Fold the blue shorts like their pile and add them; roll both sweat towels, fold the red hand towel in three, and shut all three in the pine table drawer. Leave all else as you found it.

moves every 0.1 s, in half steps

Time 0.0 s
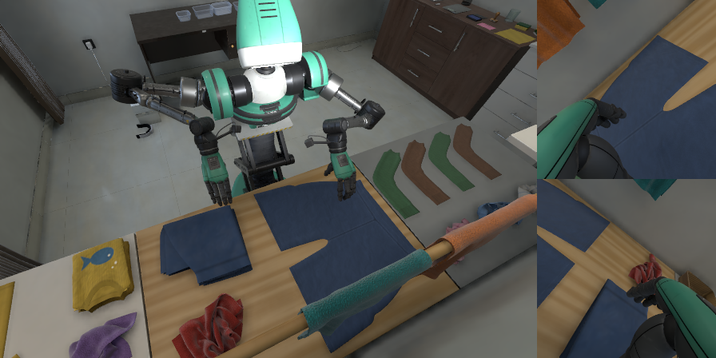C553 R464679374500600500534500406096t515488623i521606624m504606625r487607622l472604602e382625442 L564690385501600501466500594096t515512623i521394624m504394625r488393622l472396602e611673465

hold
B495500501
B482500505
B466500510
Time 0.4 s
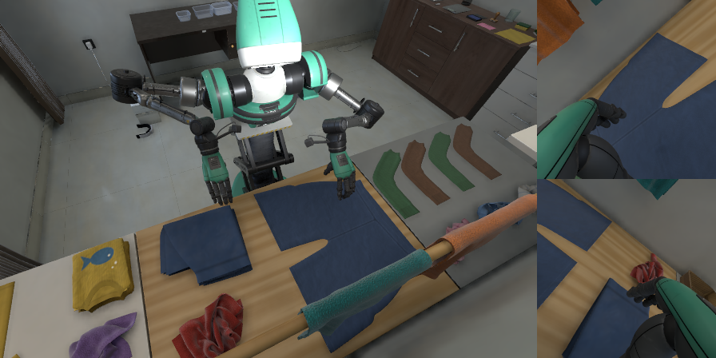C553 R464680377500600500535501406096t515488623i521606624m504606625r487607622l472604602e381625444 L564691388501600501465499594096t515512623i521394624m504394625r488393622l472396602e610673468

B454499513
B451499513
B457500511
B472500508
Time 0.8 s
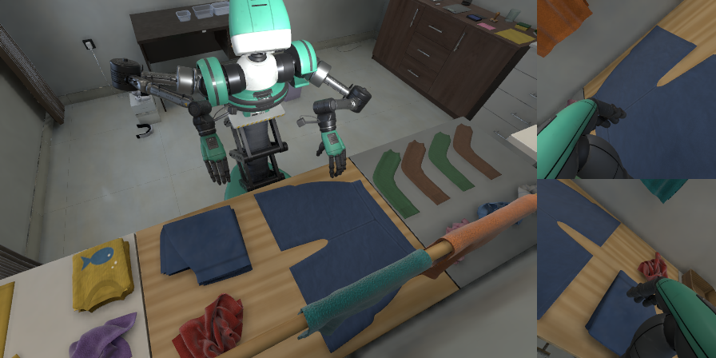C553 R460678397500600499538499408096t515488623i521606624m504606625r487607622l472604602e376625458 L559689412501600500462501592096t515512623i521394624m504394625r488393622l472396602e604673490

B489500503
hold
hold
hold
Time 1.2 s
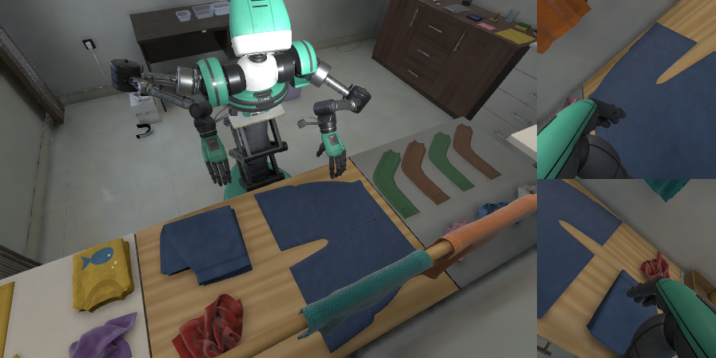C553 R461679395500600500538500408096t515488623i521606624m504606625r487607622l472604602e376625460 L560691410501600501461499592096t515512623i521394624m504394625r488393622l472396602e603673493

L498494507
R498496507
hold
hold
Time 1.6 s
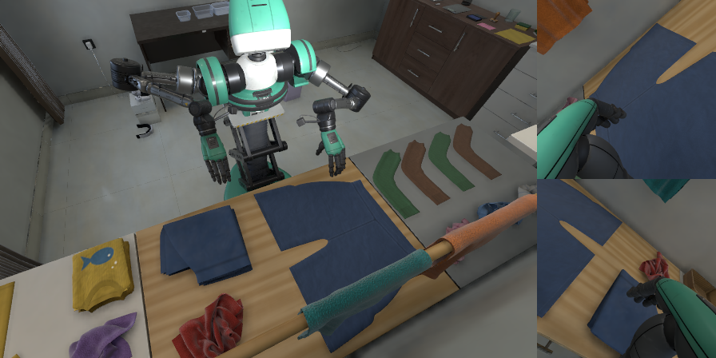C553 R460679396500600500538500408096t515488623i521606624m504606625r487607622l472604602e376625460 L560690412501600500461500592096t515512623i521394624m504394625r488393622l472396602e603673493

hold
hold
R502500503 L502500503m500501500r500501500
R515506504t500506501i500494501m500494500r500494500l500496502 L521502505t500494501i500506501m500506500r500506500l500504502
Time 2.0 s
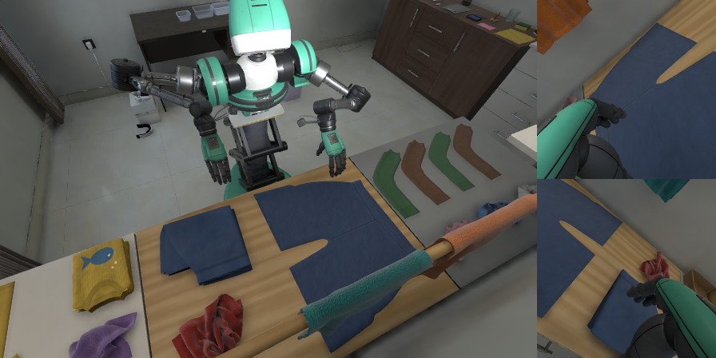C553 R461679396500600500538500408096t515488623i521605624m504606625r487607622l472604602e376625460 L560690412501600501461500592096t515512623i521394624m504394625r488394622l472396602e603673493

R532516506t500511501i500489501m500488500r500488500l500491504 L541508505t500489501i500511501m500512500r500512500l500509504
R548524507t500511501i500488501m500488500r500488500e526482458 L560516508t500489501i500512501m500512500r500512500l500508504
R558532507t500512500i500488500m500488500r500488500e545448457 L572522509t500488500i500512500m500512500r500512500
R563538511t500512500i500489500m500488500r500488500l501495503 L578524512t500488500i500511500m500512500r500512500l501505503
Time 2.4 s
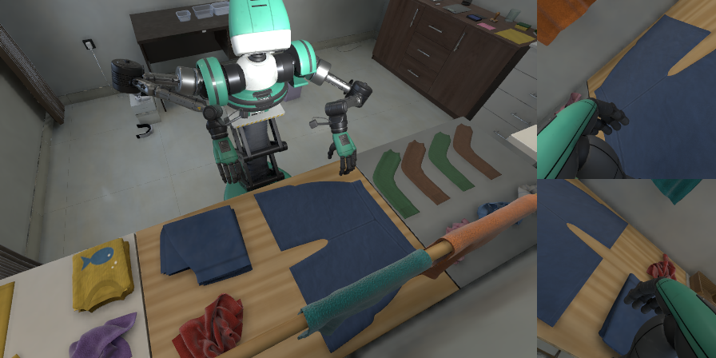C553 R471685398499600500538500408073t515502624i521590626m504591625r488591622l472596606e381621451 L573694413501600501462500592073t515498624i521410626m504409625r488409622l472404607e607673502

R564544513t500512500i500489500m500488500r500488500l501490503 L578530512t500488500i500511500m500512500r500512500l501510503
R563548511t500503500i500500499m500499500r500494500 L574532510t500495500i500501500m500501500r500506500l500510502
R557552510t500512500i500495500m500498500r500495500l500491501 L570536508t500484499i500507500m500503500r500505500l500509501
R552556509t500501500i500497500m500497500l500497500 L565540507498500501500t500497500i500504500m500504500l499499499
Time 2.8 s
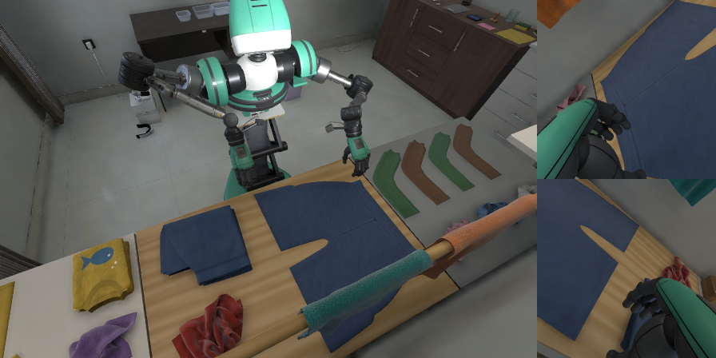C553 R484695400499600499538500408056t515513625i521583625m504585625r488582622l473584609e397611440 L589701415501600501462499592052t515484624i521418626m504416625r488418622l473417611e611672513

R545558507t500504500i500494500l500497500 L556544506t500498500i500504500m500505500
R542558506502498499500t500501500i500499500m500499500 L548544504t500497500i500503500m500502500l500501499
R536560506t501514498i500493499m500497499e545530450 L541546502t500502500i500501500m500501500e502496523
R531562505t500499500i500499500m500499500e531554447 L536548501l500503500
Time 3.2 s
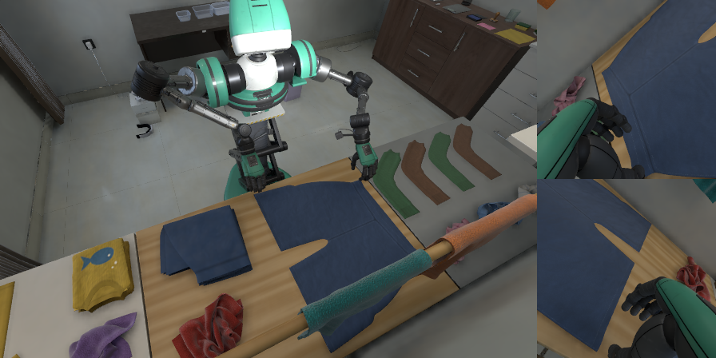C553 R493708401499600500539501408043t516520624i521577625m504581625r488580622l473582609e410613429 L599711416500600500462500592048t515483624i521422626m504420625r488420622l473418609e612672520

R524566502t500497500m500498500e530554453 L528552501t500503500i500499500
R518566501 L522554499500498500500
R514560502 L517550500
R510550503i500501500 L512542499
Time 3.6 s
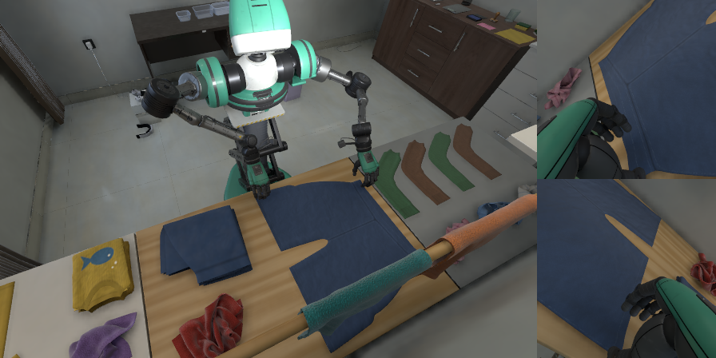C553 R497721401500600500539500408049t515515624i521579625m504580625r488580622l473582609e417622421 L604722416500600501461499592050t515485624i521421626m504420625r488420622l472418609e611674522

R506536501 L507532500
R503520500 L502518499
R500508500
hold
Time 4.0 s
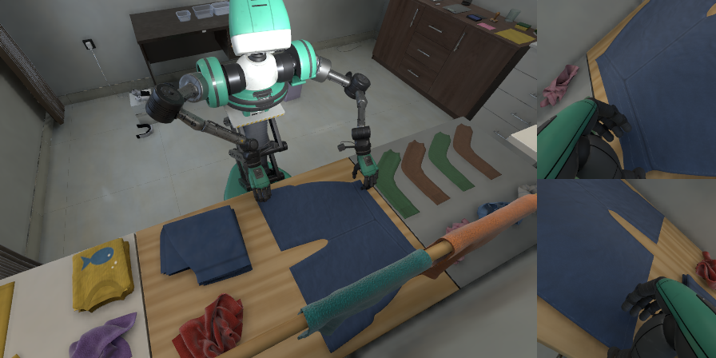C553 R498725401500600500539500408050t515514624i521579625m504580625r488580622l473582609e420625418 L604725415500600500461500592050t515485624i521421626m504420625r488420622l472418609e611675522

hold
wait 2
Re483526497
Re468548497
R500500500e463554497
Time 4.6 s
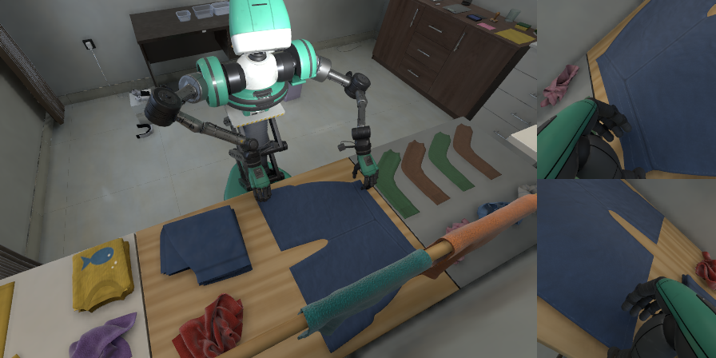C553 R498725401500600500539500408050t515514624i521579625m504580625r488580622l473582609e416630418 L604725416500600500461500592050t515485624i521421626m504420625r488420622l472418609e611675522

Re466554500
Re471546501
R500496500499500498500
R498502501
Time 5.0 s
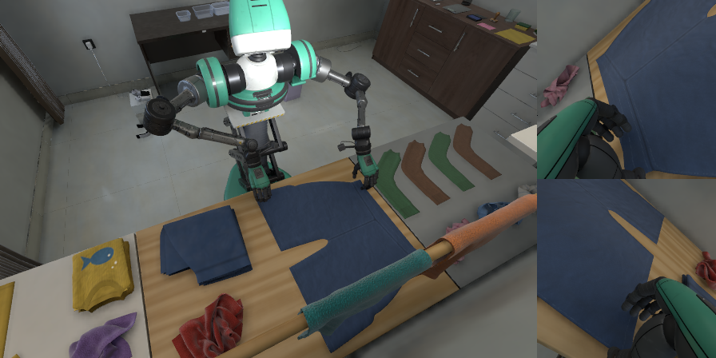C553 R497725402500600500539500408050t515514624i521579625m504580625r488580622l473582609e411639418 L604725416500600500461500592050t515485624i521421626m504420625r488420622l472418609e611676522

hold
hold
hold
R501510502 L500510503
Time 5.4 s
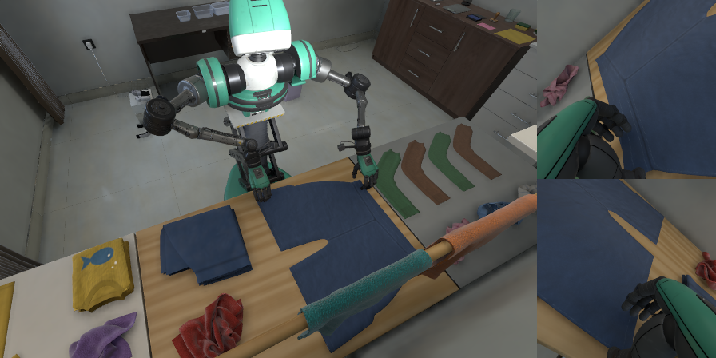C553 R498725401500600500539500408050t515514624i521579625m504580625r488580622l473582609e411639418 L604725416500600500461500592050t515485624i521421626m504420625r488420622l472418609e611676522

R500520503e514500495 L499520506
R498524501e514498495 L500526507
R500522500e514500495 L502522506
Re512500496 L501514504
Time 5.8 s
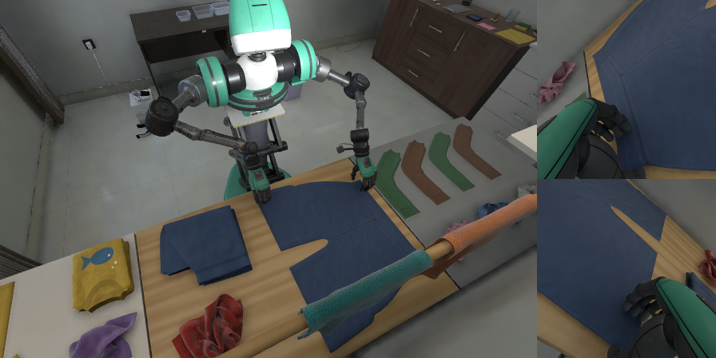C553 R498730401500600500539500408050t515514624i521579625m504580625r488580622l473582609e414639417 L604730417500600500461500592050t515485624i521421626m504420625r488420622l472418609e610676523

hold
R500500500
hold
hold
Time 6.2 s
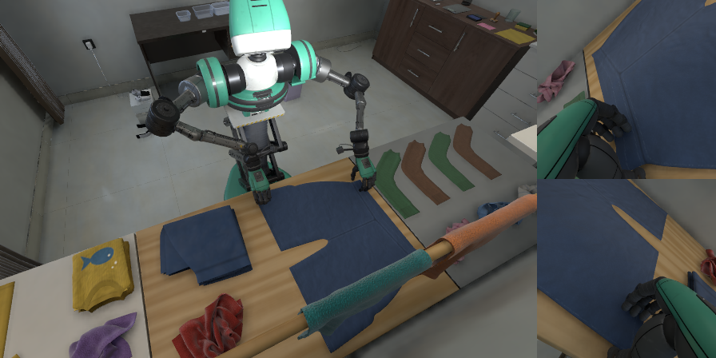C553 R498731401500600500539500408050t515514624i521579625m504580625r488580622l473582609e414639417 L604731417500600500461500592050t515485624i521421626m504420625r488420622l472418609e611677523

hold
L500502500
R500502500 L500504500
R500504500 L500504500
R498506501 L500504500
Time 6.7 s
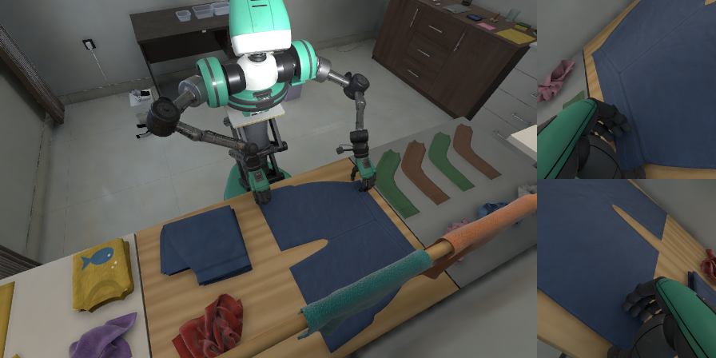C553 R498731401500600500539500408050t515514624i521579625m504579625r488580622l473582609e414639417 L604731417500600500461500592050t515485624i521421626m504420625r488420622l472418609e610677523

R498506501 L498506501
L498506501
L500506500
R500506500 L500506500
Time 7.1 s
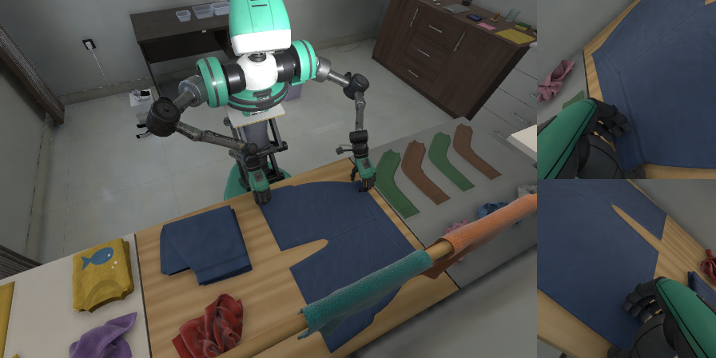C553 R498731401501600499539499408049t515514624i521579625m504579625r488580622l473582609e414639417 L604732417500600500461500592050t515485624i521421626m504421625r488420622l472418609e610677523

hold
hold
L500506500
Ri500501501m500501501
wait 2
R500492500
R499482498i500502500m500501501e505476504
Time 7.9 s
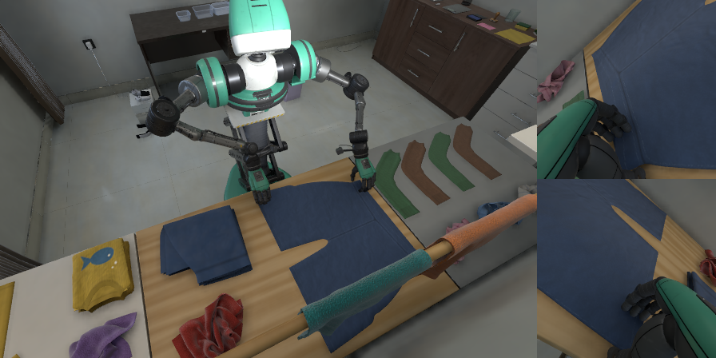C553 R498730402500600499539499408050t515514624i521579626m504580626r488580622l473582609e414639417 L604732417500600499461501592049t515485624i521421625m504421625r488420622l472418609e610677523

R500468497e504458505 Li501499499
R500454497501500502500i500500499m500499499
R500446497m500499499
R499448496 Li500499500
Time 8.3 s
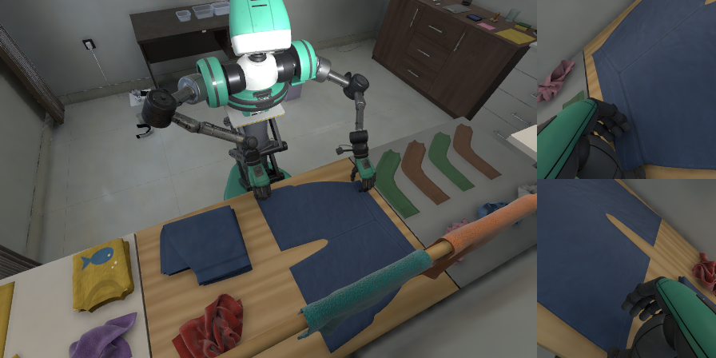C553 R497721401500600500539500408050t515514624i521580625m504579625r488580622l473582609e413631419 L604732417500600499461501592049t515485624i521421624m504421625r488420622l472418609e610677523

R499452496 Li500499501
R500460497503500500500
R500470497 Lm500499501
R500478497
